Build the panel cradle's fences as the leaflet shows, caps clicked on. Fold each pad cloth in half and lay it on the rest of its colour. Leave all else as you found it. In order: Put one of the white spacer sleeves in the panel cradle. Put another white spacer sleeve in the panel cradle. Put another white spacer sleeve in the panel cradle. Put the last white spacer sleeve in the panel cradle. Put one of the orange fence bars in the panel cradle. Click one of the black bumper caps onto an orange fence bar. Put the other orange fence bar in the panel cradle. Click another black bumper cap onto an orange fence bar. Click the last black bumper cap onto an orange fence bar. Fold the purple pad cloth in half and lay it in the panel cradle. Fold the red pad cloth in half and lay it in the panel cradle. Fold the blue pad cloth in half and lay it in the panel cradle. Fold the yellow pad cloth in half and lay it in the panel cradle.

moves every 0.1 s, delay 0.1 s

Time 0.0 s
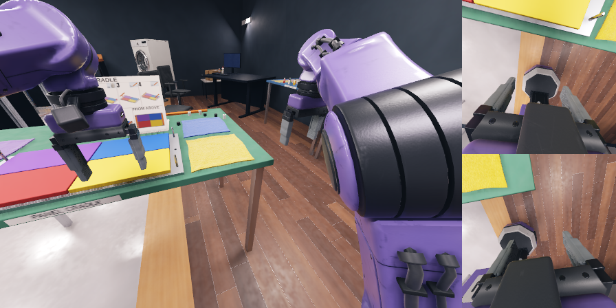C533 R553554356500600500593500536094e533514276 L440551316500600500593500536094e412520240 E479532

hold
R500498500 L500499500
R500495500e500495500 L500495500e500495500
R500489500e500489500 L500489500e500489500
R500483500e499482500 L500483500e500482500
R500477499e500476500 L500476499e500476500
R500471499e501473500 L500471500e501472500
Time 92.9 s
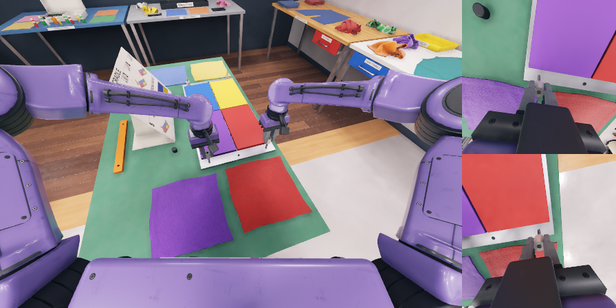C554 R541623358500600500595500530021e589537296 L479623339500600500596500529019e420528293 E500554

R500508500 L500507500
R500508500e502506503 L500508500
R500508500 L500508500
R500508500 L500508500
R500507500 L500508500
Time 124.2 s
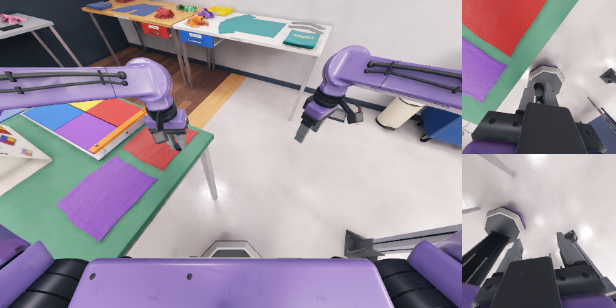C554 R566597341500600499580501560071e612534278 L460597328500600500600500500021e396525273 E500554

B468503423
B470503428
B472502434
R499500500 B474502441
L499500500 B477502447
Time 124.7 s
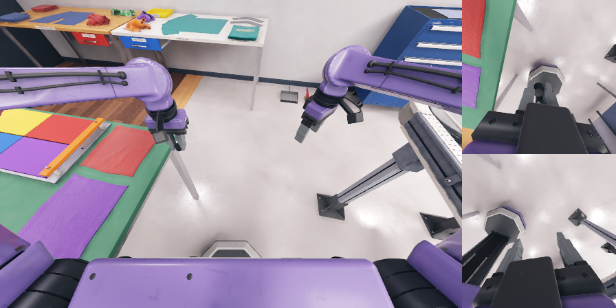C554 R566597341500600500580501560071e612534277 L460597328500600500600500500021e396525274 E500554

B480502452
R499500501 L499500500 B484501461
B487501469
R498500501 B490501477
R498500501 L498501500 B494501485
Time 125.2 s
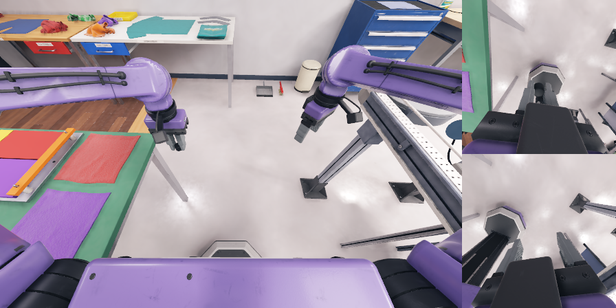C554 R565597342500600500580501560071e613534275 L459597328500600500600500500021e397525274 E500554

R498500501 L498500500500499500500
B504501498
L499501501 B511501498
B519501497
B526501495
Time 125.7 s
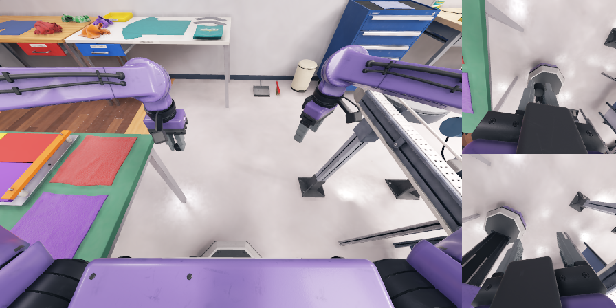C554 R565597342500600500580500560071e613533274 L459597329500600501600500500021e397525275 E500554

B533500494
B540500493
B546500494
B552500495
B557500494
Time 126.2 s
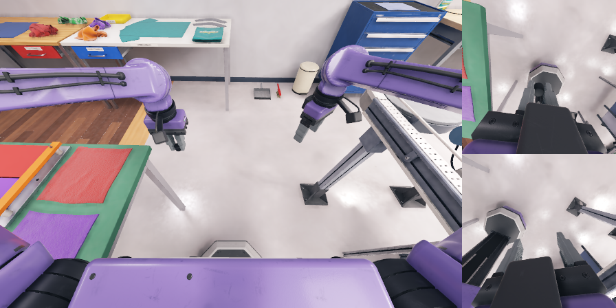C554 R565597342500600500580500560071e613533271 L459597328500600500600500500021e397525272 E500554

B562499494
L500500501 B567499494
B571499496
B573499498
B575499497
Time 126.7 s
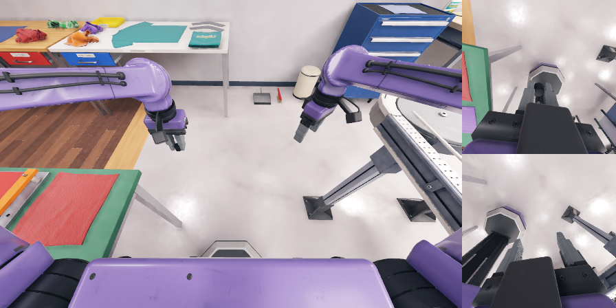C554 R565597342500600500580500560071e613533270 L459597328500600500600500500021e397525271 E500554

B577499498
B578499499
B578499499
B577499500
B576499501
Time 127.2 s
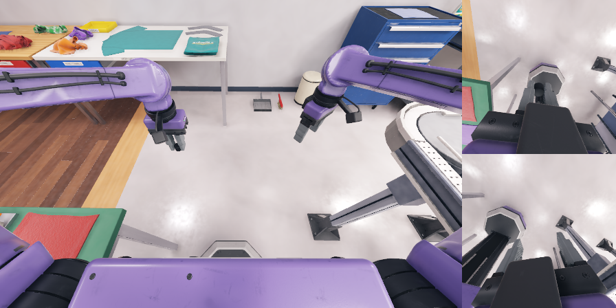C554 R565597342500600499580501560071e613533270 L459597328500600500600500500021e397525270 E500554

B573499501
B570499501
B567499501
B563500502
B558500502
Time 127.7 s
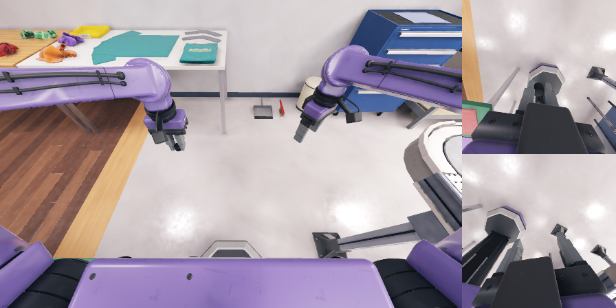C554 R565597342500600499580501560071e613533270 L459597328500600500600500500021e397525271 E500554

B552500501
B546500499
B540500500
B533500500
B526500500
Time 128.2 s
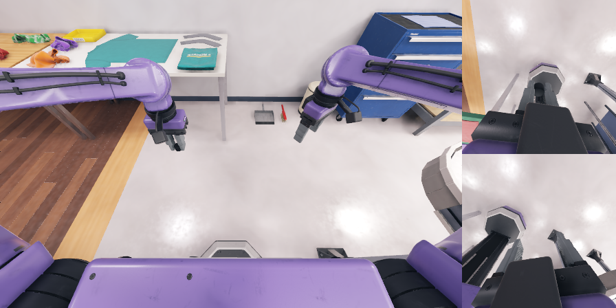C554 R565597342500600499580501560071e613533271 L459597328500600500600500500021e397525272 E500554

B519500500
B512500500
B505500501
B504500504
B508500510
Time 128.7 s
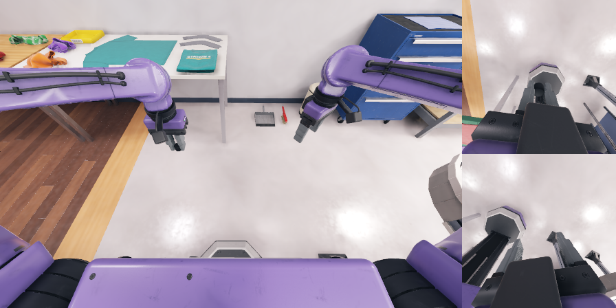C554 R565597342500600499580501560071e613533273 L459597328500600500600500500021e397525274 E500554

B514500519
B520500527
B526500534
B532501541
R499500501 L499500500 B537501549
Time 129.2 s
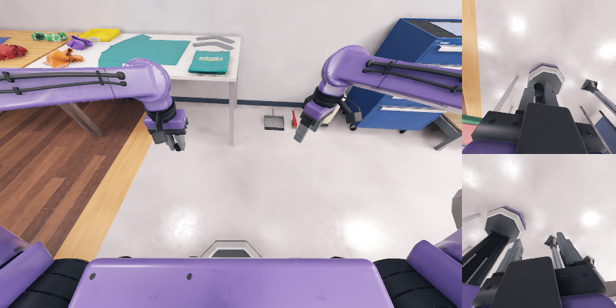C554 R565597342500600500580500560071e614533271 L459597328500600500600500500021e398525274 E500554

B542502555
L498501501 B547502559
B551503565
B555503570
B558504575
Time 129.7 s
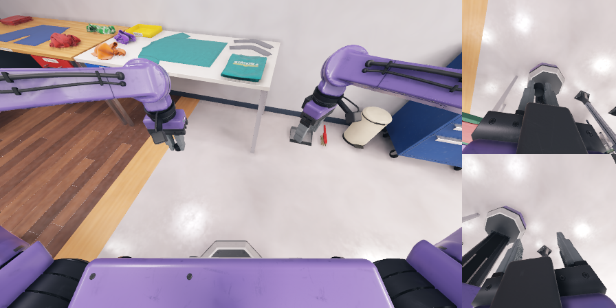C554 R565597342500600500580501560071e614533268 L459597328500600500600500500021e398525274 E500554

R498500500 L498500500 B561504579
B564505583
B567505585
B569506588
B570506589
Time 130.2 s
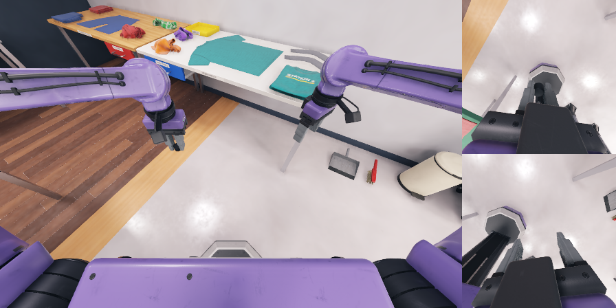C554 R565597342500600499580501560071e614533267 L459597328500600500600500500021e398525273 E500554

B571506590
R498499500 B571506589
L499500499 B571507590
B571507590
B570506586
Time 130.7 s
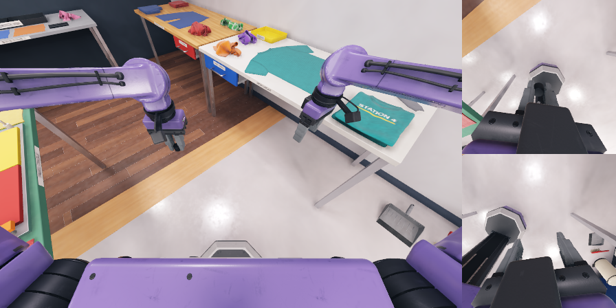C554 R564597342500600499580501560071e614533266 L459597328500600500600500500021e398525273 E500554

B569506583
B566506582
B564506580
B561505575
B558505571
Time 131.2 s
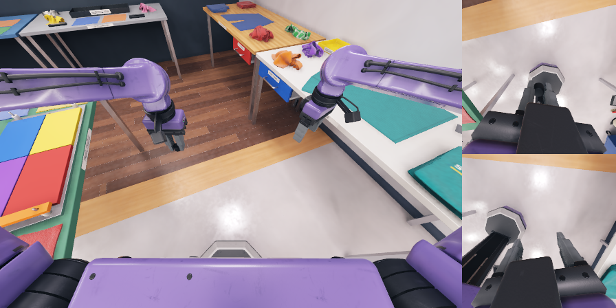C554 R564597342500600499580501560071e614533267 L459597328500600500600500500021e398525273 E500554

B554504567
B550504562
R500499498 L500499499 B545503555
B540503550
R501499498 B536503543
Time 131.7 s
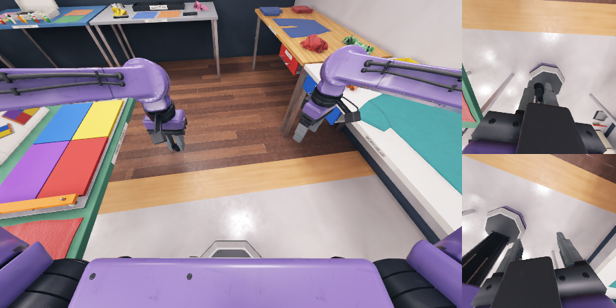C555 R565597342500600499580501560071e614533269 L459597328500600500600500500021e398525273 E500554

B531502536
L501500499 B525502527
B519501519
B514501514
R502499498 L501499499 B508501508
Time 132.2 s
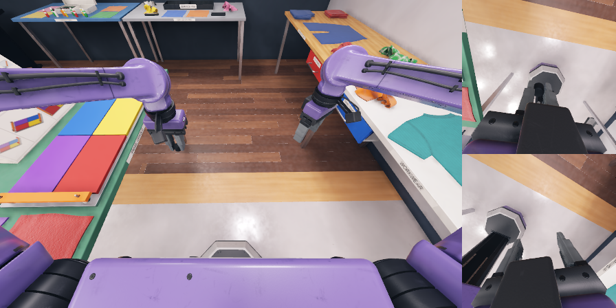C555 R565597342500600499580501560071e613533272 L459597328500600500600500500021e397525273 E500554

hold
B502501501
B505501502
B510501502
R499501502 B514501500
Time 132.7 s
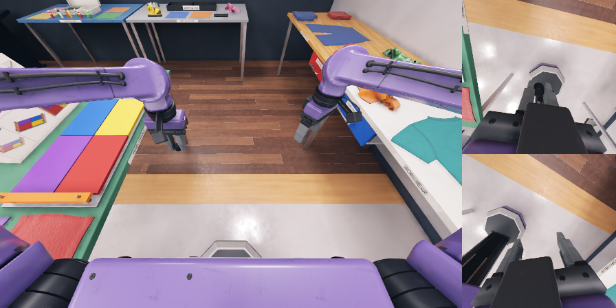C554 R565597342500600500580500560071e613533274 L459597329500600501600500500021e397525275 E500554

B517501498
B520501496
B524501495
B528501493
B531500491
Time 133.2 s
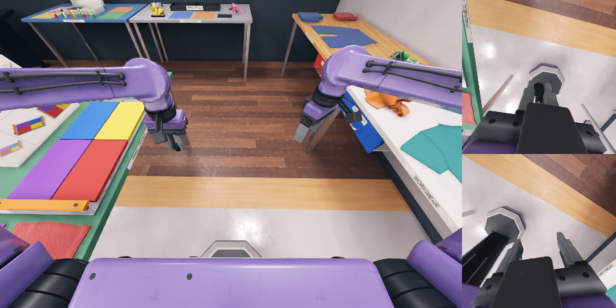C554 R565597342500600500580500560071e613533274 L459597328500600500600500500021e397525274 E500554

B535500489
B538500490
B541499491
B544499491
L500500500 B548499492
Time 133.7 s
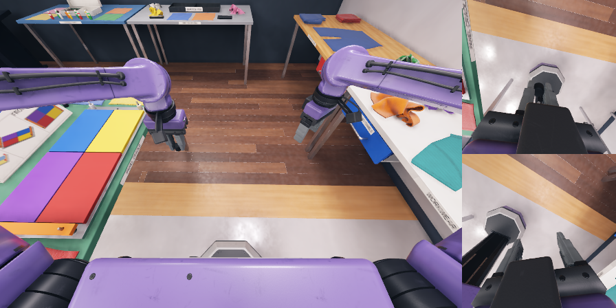C554 R565597342500600500580500560071e613533272 L459597328500600500600500500021e397525272 E500554

B551499494
B553498494
B556498495
B559498497
B561498500
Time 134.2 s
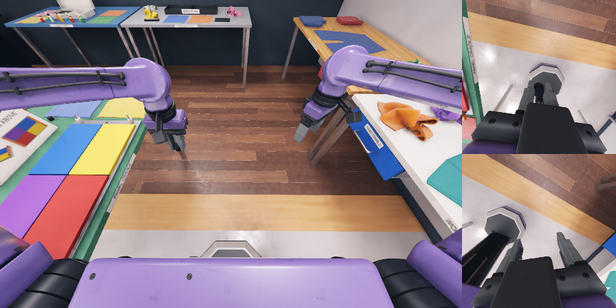C554 R565597342500600500580500560071e613533271 L459597328500600500600500500021e397525271 E500554

B563498500
B566499502
B568499503
B570499503
B572499502
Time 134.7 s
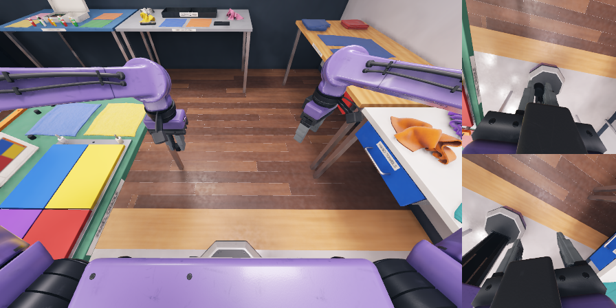C554 R565597342500600500580500560071e613533274 L459597328500600500600500500021e397525274 E500554

B574499504
B575499504
B577500504
B578500504
B579500503
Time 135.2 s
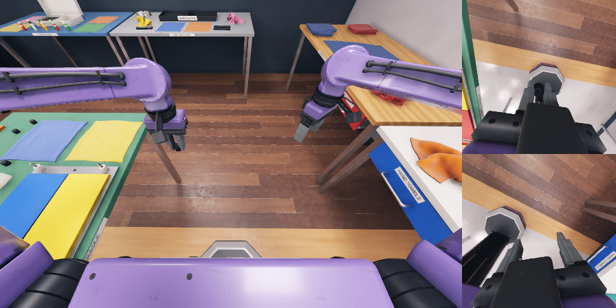C554 R565597342500600500580500560071e613533269 L459597328500600500600500500021e397525270 E500554

B580499501
B581500502
B582500503
B582500503
B582500501
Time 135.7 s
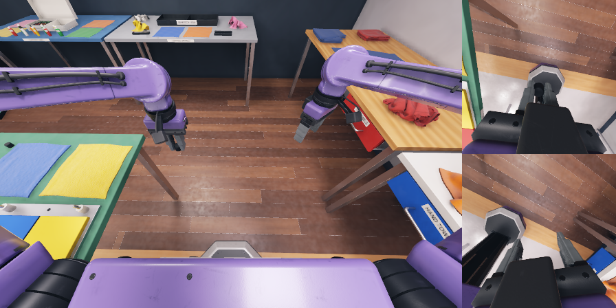C554 R565597342500600499580501560071e613533269 L459597328500600500600500500021e397525270 E500554

B582500502
B582500502
B582500501
B582500501
B581500501
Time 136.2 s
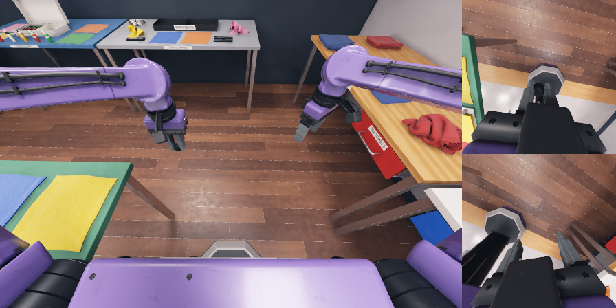C554 R565597342500600499580500560071e613533269 L459597328500600500600500500021e397525270 E500554

B580500502
B579500502
B579500502
B578500501
B576500501
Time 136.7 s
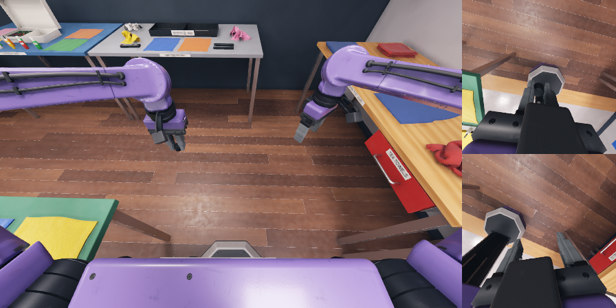C554 R565597342500600499580500560071e613533270 L459597328500600500600500500021e397525270 E500554

B574500501
B573500501
B571500502
B569500502
B567500501
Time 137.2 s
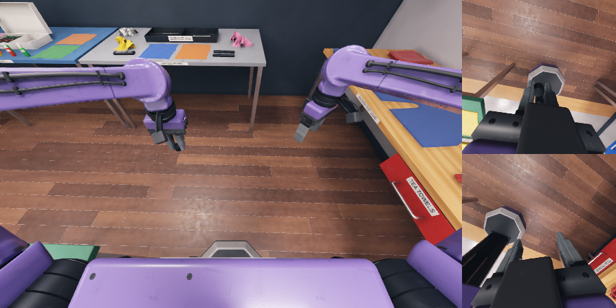C554 R565597342500600499580501560071e613533270 L459597328500600500600500500021e397525270 E500554

B565500501
B562500501
B560500501
B557500501
B555500501
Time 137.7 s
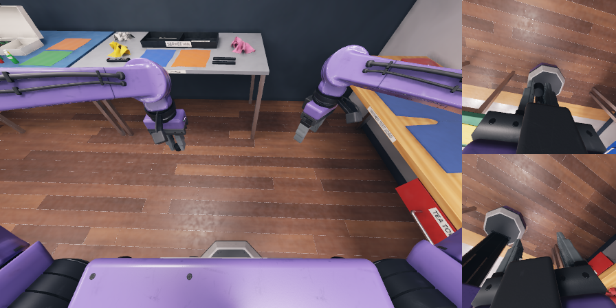C554 R565597342500600499580501560071e613533270 L459597328500600500600500500021e397525271 E500554

B552500501
B549500501
B545500501
B542500501
B540500501
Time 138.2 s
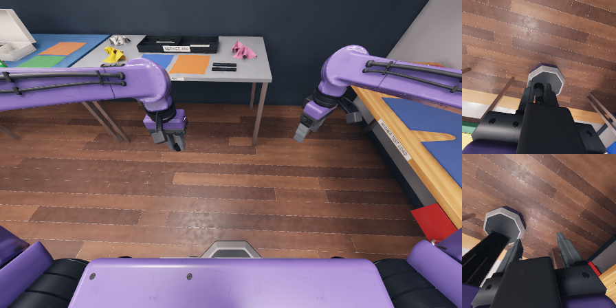C554 R565597342500600499580501560071e613533271 L459597328500600500600500500021e397525272 E500554

B537500500
B533500500
B529500500
B525500501
B522500500
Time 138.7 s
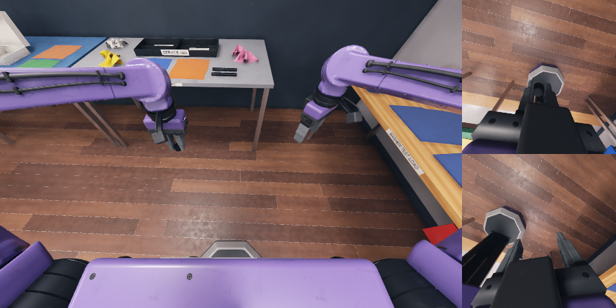C555 R565597342500600499580501560071e613533273 L459597328500600500600500500021e397525273 E500554

B519500500
B515500500
B511500500
B508500499
hold
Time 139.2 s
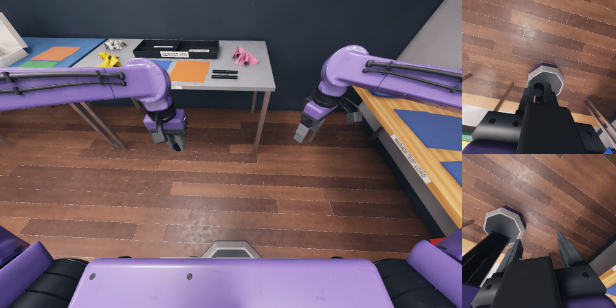C554 R565597342500600499580501560071e613533273 L459597328500600500600500500021e397525273 E500554

hold
hold
B500500500
B505500500
B518500500
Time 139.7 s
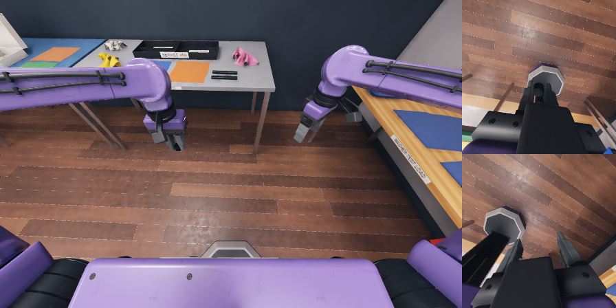C554 R565597342500600500580500560071e613533274 L459597328500600500600500500021e397525274 E500554

B535500500
B548500501
B554500502
B553500502
B545500501
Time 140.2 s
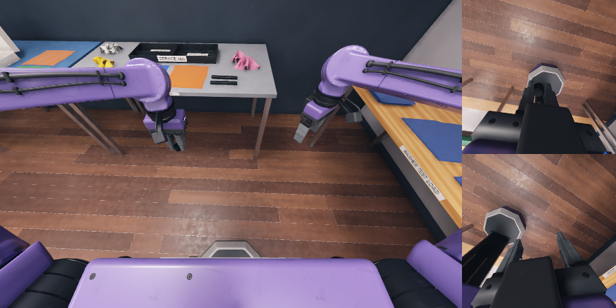C555 R565598341500600499580501560071e613533270 L459597328500600500600500500021e397525270 E500554

B529500501
B512500501
B503500503
B503500505
B506500509
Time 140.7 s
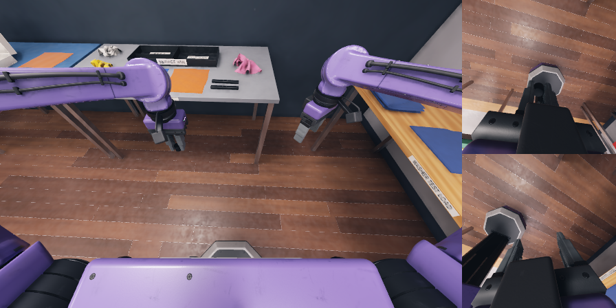C554 R565597342500600499580500560071e613533274 L459597328500600500600500500021e397525275 E500554

B510500513
B514500518
B517501523
B519501527
R499500500 B521501530
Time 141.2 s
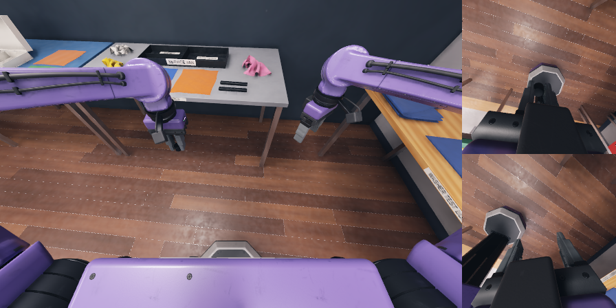C554 R565597342500600499580501560071e613533273 L459597328500600500600500500021e397525274 E500554

R499500501 L499500500 B524501532
B527501537
B530501541
B532502545
B535502549
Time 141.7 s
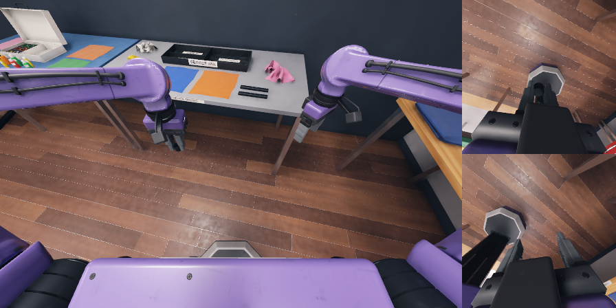C554 R565597342500600500580501560071e614533270 L459597328500600500600500500021e398525274 E500554

R499500500 B537502551
B540502553
B542502557
R499500500 L499500500 B544503561
B546503564
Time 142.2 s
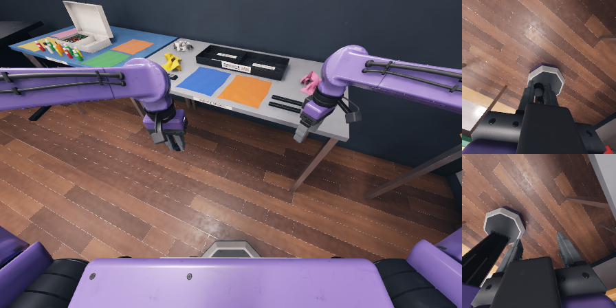C554 R565597342500600500580501560071e613533274 L459597328500600500600500500021e397525274 E500554

B548503567
B551503568
B552504572
R499500501 B554504575
B556504577
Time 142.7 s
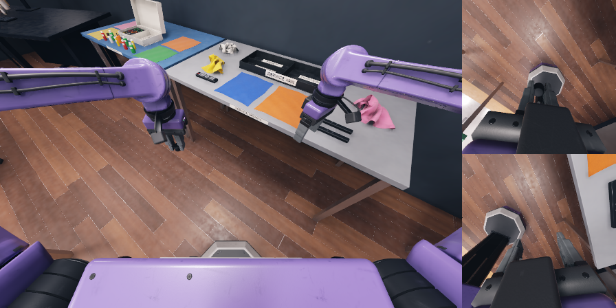C554 R565597342500600499580501560071e614533268 L459597328500600500600500500021e398525274 E500554

B558505578
B559505581
B560505582
B561505583
B563506586
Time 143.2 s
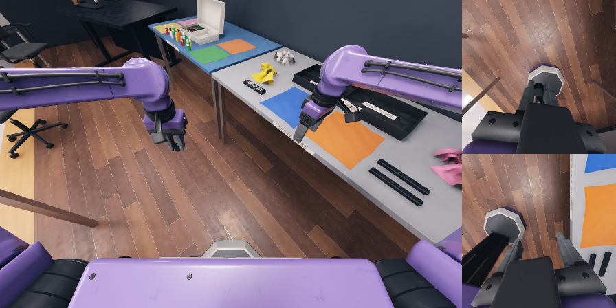C554 R565597342500600499580501560071e614533267 L459597328500600500600500500021e398525274 E500554

B564506588
L498501500 B565506588
B565506588
B566506590
B566506591
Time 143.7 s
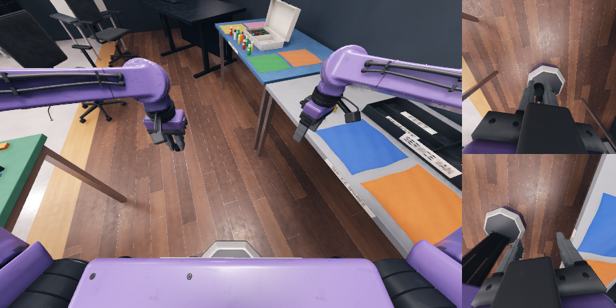C554 R565597342500600499580501560071e614533267 L459597328500600500600500500021e398525273 E500554

B567507592
B567507592
B567507591
B567507590
B568507590
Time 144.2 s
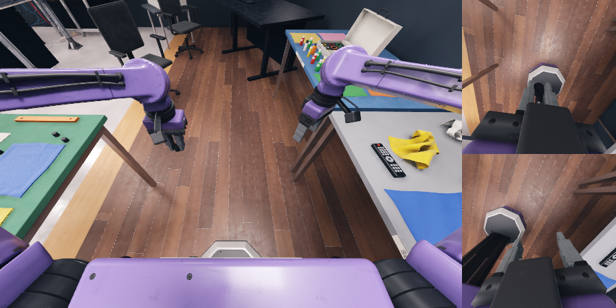C554 R565597342500600499580501560071e612533274 L459597328500600500600500500021e397525273 E500554

B567506589
B567506588
B566506588
L499499499 B566506587
B565506585
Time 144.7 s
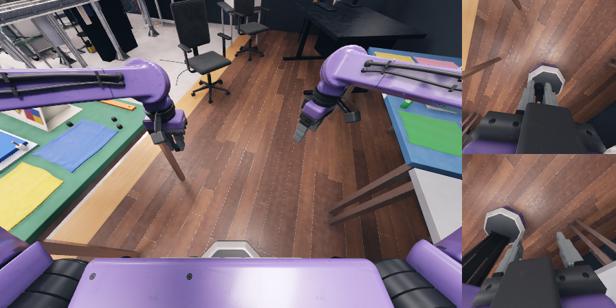C554 R565597342500600499580501560071e612533274 L459597328500600500600500500021e397525274 E500554

B564505584
B563505583
B562505582
B562505582
B560505579
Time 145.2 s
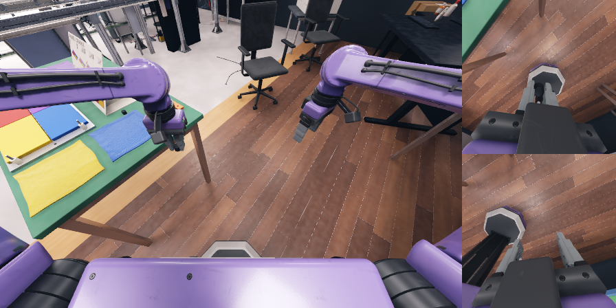C554 R565597342500600499580501560071e612533274 L459597328500600500600500500021e397525273 E500554

B559504577
B557504575
B556504573
B554504572
B552504569
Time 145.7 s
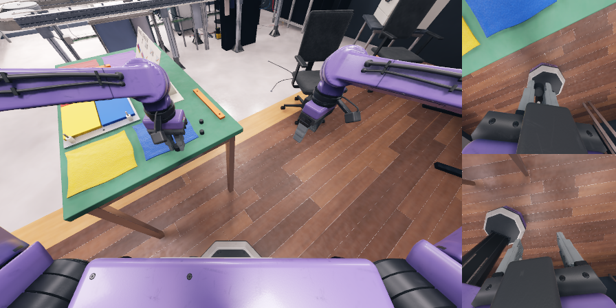C554 R565597342500600499580501560071e614533268 L459597328500600500600500500021e398525273 E500554

B550503566
R500499499 B548503563
B547503560
B545503559
L500500500 B543502555
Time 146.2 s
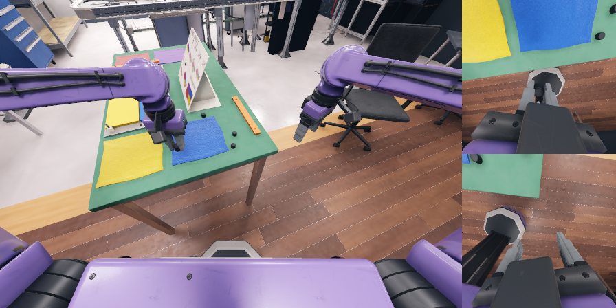C554 R565597342500600499580501560071e614533269 L459597328500600500600500500021e398525274 E500554

B540502551
B537502548
B535501546
B533501541
R500500499 B530501538
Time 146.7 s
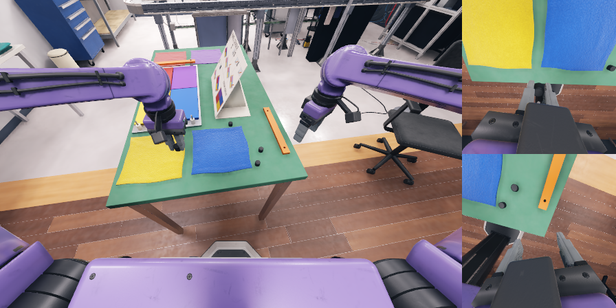C554 R565597342500600499580500560071e614533270 L459597328500600500600500500021e398525273 E500554

B527501536
B525501532
B523500529
R501499499 B520500525
L501500500 B517500523
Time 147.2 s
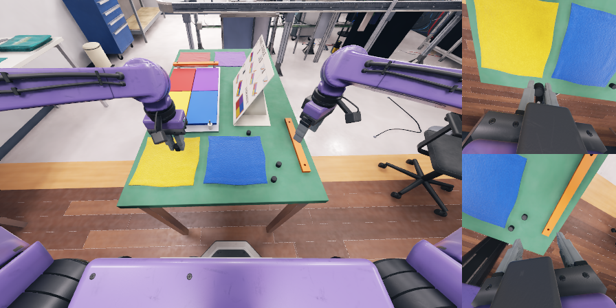C554 R565597342500600499580500560071e613533272 L459597328500600500600500500021e398525273 E500554

B514500520
B511500517
B508500513
B506500510
hold
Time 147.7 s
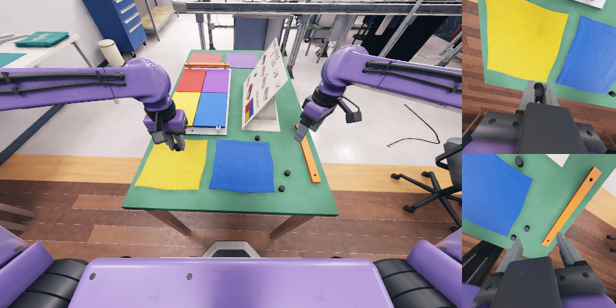C554 R565597342500600499580501560071e613533273 L459597328500600500600500500021e398525274 E500554

hold
hold
hold
hold
L500500501
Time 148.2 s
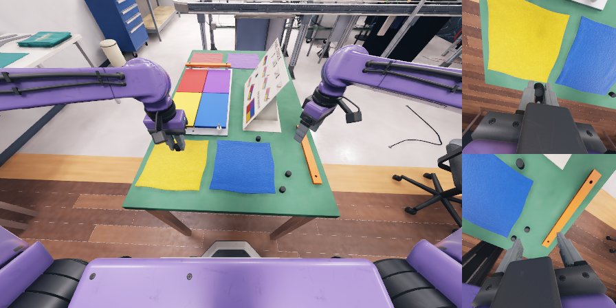C554 R565597342500600500580500560071e613533274 L459597328500600500600500500021e397525274 E500554

hold
hold
hold
R503503501500503500500
R506506504500506500496
R512511507500510500500
